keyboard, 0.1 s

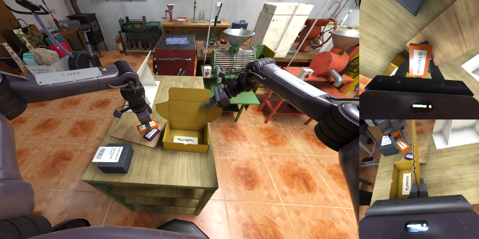R 118 407 487, -76 64 4, 10 5 99, 3. L -161 481 421, 9 99 5, -50 0 86, 52. Base. Head 9 46. Camera 606, 0 72 69, 100 0 0

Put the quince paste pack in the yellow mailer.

R> x3 L> d19 f1 s2 e4 x2
